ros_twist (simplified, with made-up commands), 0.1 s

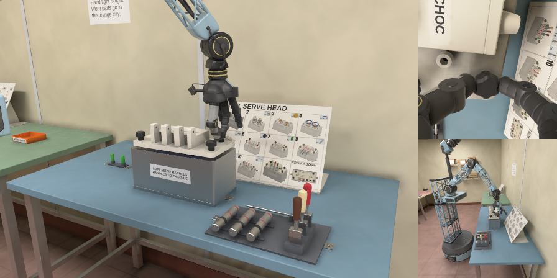R 785 -93 206, 6 3 -100, 93 37 7, 23, tips 0 -25 175, 30 105 172, 0 21 178, -30 104 172. Base. Camera 7 -876 486, 66 71 -26, 73 -68 -3

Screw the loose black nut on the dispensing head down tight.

twist: {linear: {x: 0.000, y: 0.000, z: 0.000}, angular: {x: -0.01, y: 0.01, z: -0.03}}
gripper: {position: 0.008}
thumb: {thumb_x: 0.000, thumb_y: 0.000, thumb_z: 0.000}
index: {index_x: 0.000, index_y: 0.010, index_z: -0.005}
middle: {middle_x: 0.000, middle_y: 0.000, middle_z: 0.000}
ring: {ring_x: 0.000, ring_y: -0.011, ring_z: 0.002}
cmd_vel: {linear: {x: 0.000, y: 0.000}, angular: {z: 0.00}}
